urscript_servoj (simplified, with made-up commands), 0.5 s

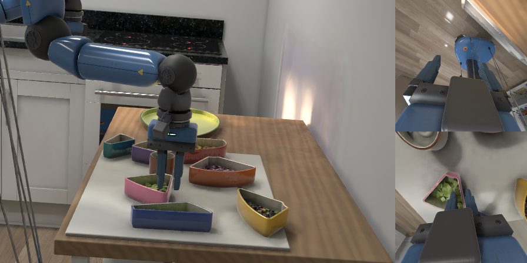R joints 53 4 87 0 -92 -114, 310 -520 48, 0 0 -100, 88 -48 -1, 22. L joints 5 -20 130 0 -110 -5, 300 235 156, 0 0 -100, 0 -100 0, 94. Torso joints 845. Base. Camera -208 -1668 505, 43 86 -27, 90 -43 8
right: servoj([0.9232, 0.0747, 1.5219, -0.0016, -1.6017, -1.9955])
right: rq_move(195)
left: servoj([0.0867, -0.3520, 2.2692, -0.0003, -1.9176, -0.0872])
left: rq_move(0)
set_torso([0.845])
set_base([0.000, 0.000, 0.0000])

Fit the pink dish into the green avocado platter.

right: servoj([0.9230, 0.0776, 1.4965, -0.0019, -1.5782, -1.9954])
right: rq_move(255)
left: servoj([0.0858, -0.3515, 2.2688, -0.0005, -1.9177, -0.0863])
